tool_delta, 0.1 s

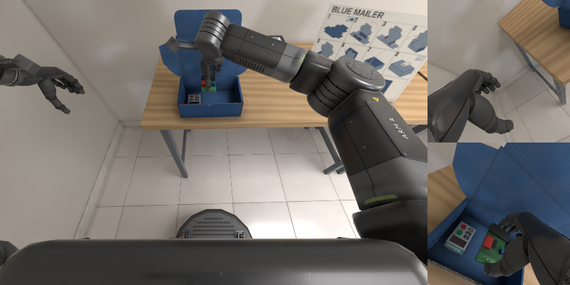R -21 366 503, 0 100 0, -4 0 100, 80, tips 15 2 124, 21 97 125, 4 98 125, -12 97 122, -27 91 108. L -448 341 374, 0 100 0, 0 0 -100, 73, tips 15 -3 124, 21 -91 126, 4 -91 125, -12 -91 122, -27 -92 108. Base. Head 0 55. Camera 1355, 0 85 53, 100 0 0

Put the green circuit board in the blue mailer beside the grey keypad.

R501514533500500500485t500516500i499490501m500496500r500497500l500501499 L499500500500500500501t500500500i500500500m500500500r500500500l500500500 B500500500
